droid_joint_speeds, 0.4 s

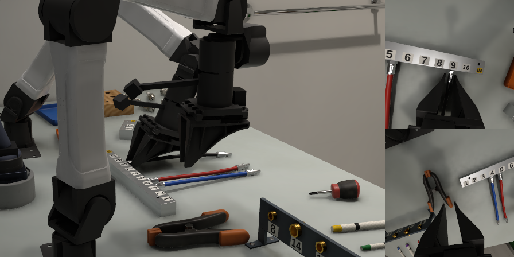R joints 19 0 106 76 90 23, 266 -209 919, -2 0 -100, 7 100 0, 21. L joints 38 36 88 76 79 44, 257 65 822, -39 6 -92, -11 99 11, 19. Camera -97 -1124 1278, 36 88 -30, 93 -37 2

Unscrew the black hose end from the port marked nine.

[0.00, 0.00, 0.00, 0.00, 0.00, 0.00, 0.72, -0.53, -0.61, 1.17, -1.29, -1.20, -0.82, 0.74]
